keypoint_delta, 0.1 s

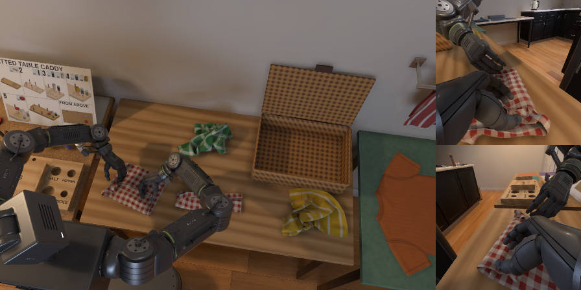R -269 1362 463, -21 73 -66, -95 0 30, 27, tips 13 20 105, 18 59 105, 3 59 105, -11 60 102, -23 61 91. L -413 1360 532, -19 79 -58, -95 -1 30, 27, tips 13 -19 105, 18 -59 105, 3 -59 105, -10 -59 102, -23 -61 91. Base. Camera 1420, 1 89 45, 100 -1 0

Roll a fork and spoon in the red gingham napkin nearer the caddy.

R495479481503524528511524526t500500500i500500500m500500500r500499500l500500500 L496483480514518524505517526t500500500i501500500m500500500r500500500l500500500 B500500500
